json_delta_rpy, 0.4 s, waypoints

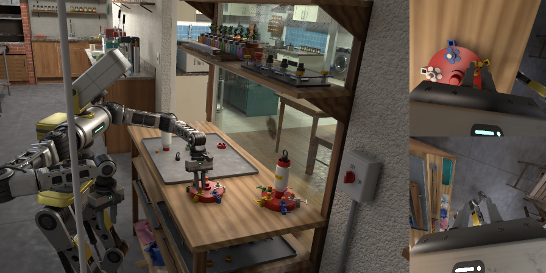R 297 -362 101, 0 0 -100, -50 -87 0, 37. L 549 25 63, 15 -27 -95, -88 -48 0, 16. Base. Camera 736 -1314 796, -13 93 -35, 99 15 5

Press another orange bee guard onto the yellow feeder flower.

{"right": {"position": {"x": 0.2, "y": 0.0, "z": 0.2}}, "left": {"position": {"x": 0.0, "y": 0.0, "z": 1.0}, "rotation": {"roll": 0.1, "pitch": 0.2, "yaw": 0.0}, "grip": 0.07}, "base": {"forward": -0.1, "left": 0.1, "turn_left": 0.0}}
